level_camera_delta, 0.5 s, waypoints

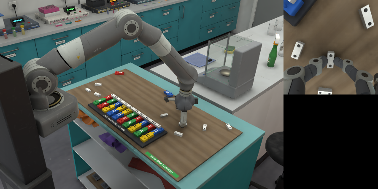R 212 909 1197, 1 100 3, 13 -4 99, 12, tips 0 -19 176, 30 117 163, 0 16 178, -30 116 164. Base. Camera 945, 0 53 85, 100 0 0

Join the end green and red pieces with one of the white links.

R480447508500504500488t500503499i500497502m500496498r500495504 B500500500
